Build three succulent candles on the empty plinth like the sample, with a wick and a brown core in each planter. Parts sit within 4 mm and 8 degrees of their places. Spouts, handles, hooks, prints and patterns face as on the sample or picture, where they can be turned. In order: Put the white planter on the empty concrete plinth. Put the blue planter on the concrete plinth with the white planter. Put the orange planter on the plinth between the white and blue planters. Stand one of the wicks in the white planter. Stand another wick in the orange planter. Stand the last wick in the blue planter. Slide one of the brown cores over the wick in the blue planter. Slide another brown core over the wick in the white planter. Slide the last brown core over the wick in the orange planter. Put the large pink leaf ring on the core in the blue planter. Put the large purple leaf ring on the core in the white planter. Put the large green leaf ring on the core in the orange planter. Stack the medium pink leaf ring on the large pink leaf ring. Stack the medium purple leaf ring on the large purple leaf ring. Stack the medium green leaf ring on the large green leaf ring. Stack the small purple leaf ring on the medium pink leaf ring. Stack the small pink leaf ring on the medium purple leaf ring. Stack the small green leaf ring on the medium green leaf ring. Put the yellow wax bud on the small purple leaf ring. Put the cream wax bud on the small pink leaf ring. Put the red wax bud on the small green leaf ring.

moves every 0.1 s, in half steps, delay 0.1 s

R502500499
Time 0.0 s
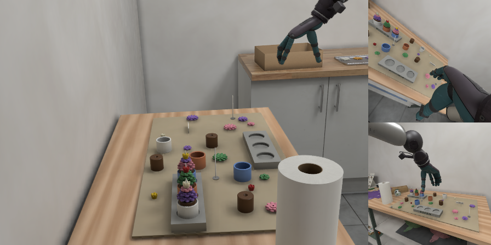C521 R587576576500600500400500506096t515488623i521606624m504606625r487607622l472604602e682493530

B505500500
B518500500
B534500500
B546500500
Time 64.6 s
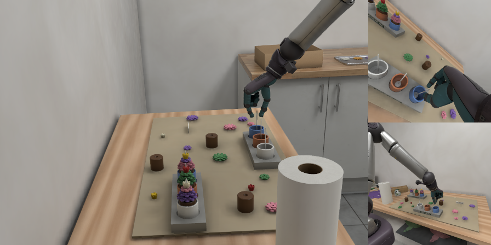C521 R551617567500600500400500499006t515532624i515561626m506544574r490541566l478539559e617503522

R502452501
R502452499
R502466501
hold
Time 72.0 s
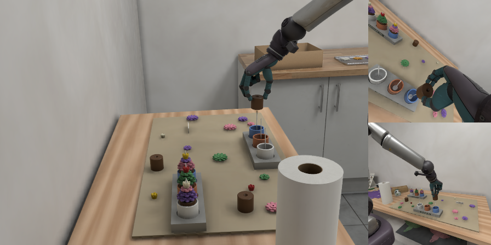C521 R552602567500600500400500499033t515522624i524570625m506570625r490543556l478542551e630498521

R502528501
R502534501
R502554501
R502572499
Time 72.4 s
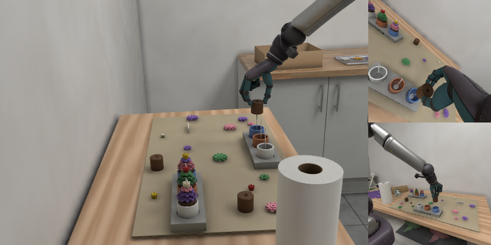C521 R552607567500600500400500499033t515522624i524570625m506570625r490543556l478542551e627499521

R502572501
R502562501
R502546501
R504538501e463520500
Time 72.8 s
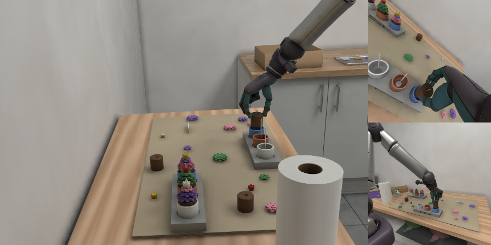C521 R551618567500600500400500499033t515522624i524570625m506570625r490543556l478542551e618503523

R502540501
R502542499t500509498i499495499m500496499
R502534499t500503500i500498500m500499500
Rt500499500i500501500m500501500
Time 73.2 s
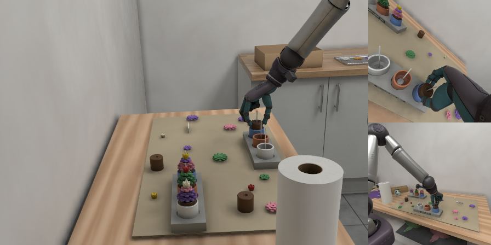C521 R552625567500600500400500499033t515522624i524570625m506570625r490543556l478542551e611506523

Rt500497500i500503500m500503500
Rt500495500i500505500m500505500
R502498501t500495500i500506500m500506500r500500503l500498504
Rt500498500i500504500r500499503l500499503
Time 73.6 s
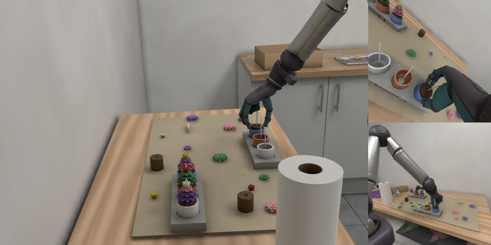C521 R552626567500600500400500499042t515517625i524575626m506574625r490543556l478542551e609507523

Rr500498507l501498506
Rr500499504l501499503
Rl500500503
Rr500500502l500500502
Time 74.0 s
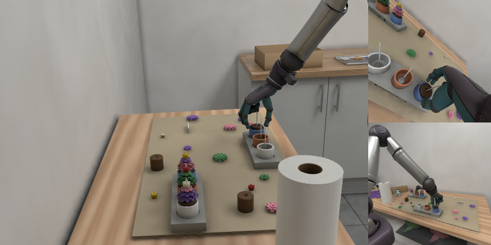C521 R552626567500600500400500499046t515516625i524577626m506577625r490541562l478540557e610507523

hold
Rr500500502l500500502
Rr500500502
Rl501500501
R502482499t500498500i500502500m500502500
R502452499r500499501
R500418500
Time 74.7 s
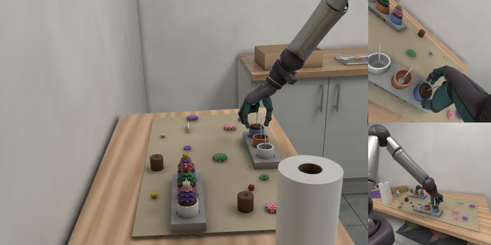C521 R552625567500600500400500499047t515516625i524578626m506578625r490541565l479539559e610507523

R500392500
R486396494e575466485
R462418482e539486477
R430454465
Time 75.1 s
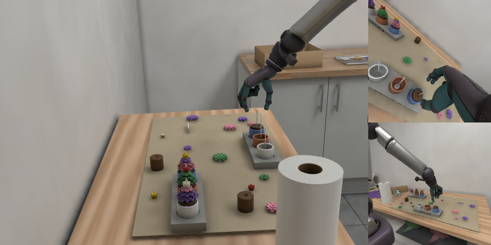C521 R550609566500600500400500499049t515515625i524579626m506579625r490540566l479539559e623500522

R402484453
R385508445
R378524441
R376532437e415560457
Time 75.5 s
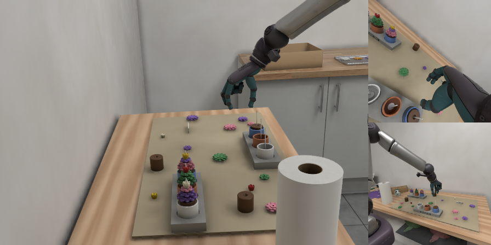C521 R535606559500600500400500499049t515515625i524579626m506579625r490540566l479539559e619503517

R376536437e415566457
R379536438e418572459
R379536438e421576464
R377536439e424582465
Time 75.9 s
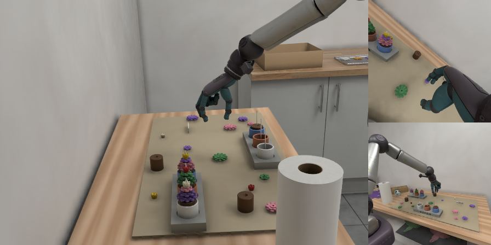C521 R514612549501600500400501499049t515515625i524579626m506579625r490540566l479539559e605513510

R377536439e427588468
R377536439e428594472
R377536439e430600478
R379536440e432606486
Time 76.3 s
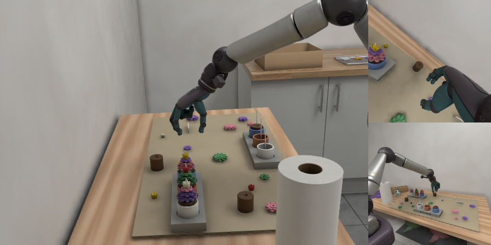C521 R494618539501600500400501499049t515515625i524579626m506579625r490540566l479539559e593527504

R380536442e434612495
R397536450
R423534461
R452526476
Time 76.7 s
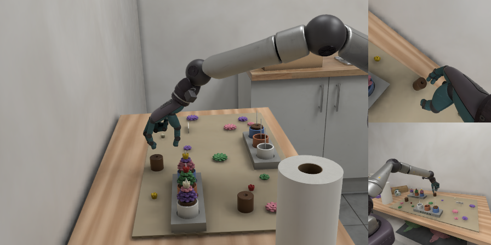C521 R475624529501600500400501499049t515515625i524579626m506579625r490540566l479539559e582544503

R474516489
R489506497
hold
R500498500
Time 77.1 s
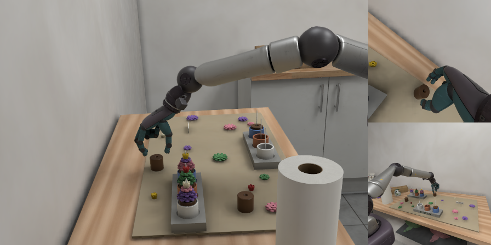C521 R470627527500600500400500499049t515515625i524579626m506579625r490540566l479539559e579552504

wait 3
R502510501
R501520504t500506500i500495500m500495500
R501528504
R501526504i500494500m500495500
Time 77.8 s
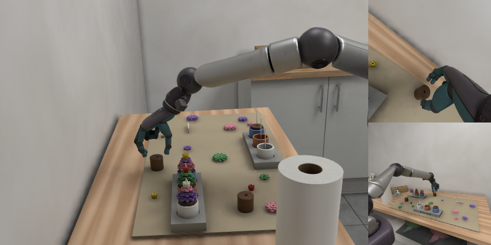C521 R470629527500600500400500499048t515515625i524578626m506578625r490540566l479539559e578552504

R502518501t500505500i500494500m500495500
Rt500499500i500494500m500495500
Ri500494500m500495500
Rt500502500i500498500m500499500
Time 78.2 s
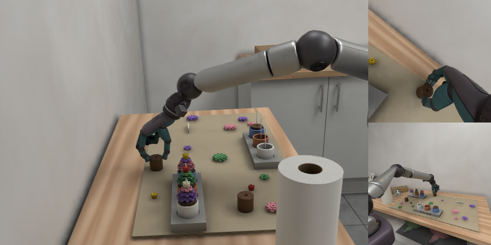C521 R469632527500600500400500499036t515520625i524571626m506572625r490540566l479539559e578554504

Rt501509498i499498499m500499499r500500499l500500499
Rt501515497i499497499m500498499r500500497l500500497
Rt501516497i499495498m500495498
Rt501513497i499493498r500500497
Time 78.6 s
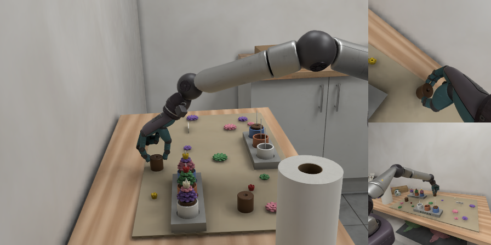C521 R469632527500600500400500499034t515521624i524571626m506571625r490540565l479539558e578554504

Rt501508499i499494499m500495499r500500497l501500498
Rl501501498
Rt501509499r500500497l500501498
Ri500495499m500496499r500500497l500500498
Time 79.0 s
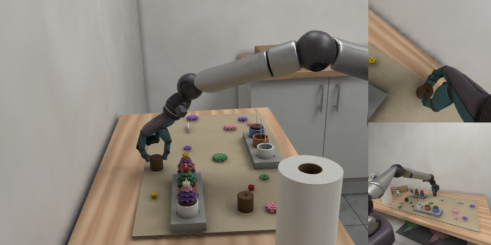C521 R469632527500600500400500499034t515521624i524570625m507570625r491540561l479540555e578554504

hold
Rr499501498l500501498
R509488502
R519468503
